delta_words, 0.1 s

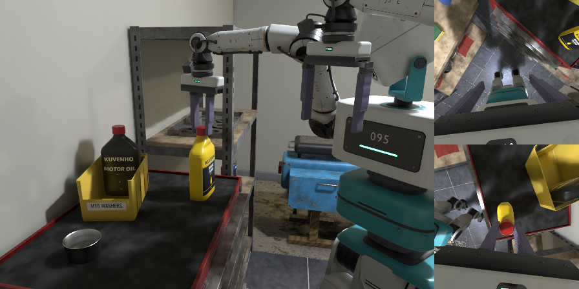R -47 254 1009, -2 100 1, -83 -2 56, 39. L 249 160 727, 0 100 0, -53 0 85, 128. Camera 473, 0 29 96, 100 0 0

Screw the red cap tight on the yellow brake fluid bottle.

R down 14 tipnear 1 cw 26 tipright 1 close 39 L left 2 away 1 tipaway 0
